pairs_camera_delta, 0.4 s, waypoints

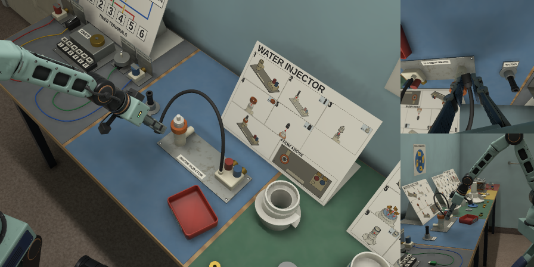R -129 -22 1299, 43 31 85, -76 -38 52, 21. Base. Camera 1149, 0 -59 -81

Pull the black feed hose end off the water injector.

position x=-1 y=+36 z=+30 rotation rx=-10.0 ry=-12.9 rz=+2.0 grip=-21 | base forward=+0 left=+0 turn_left=+0.0
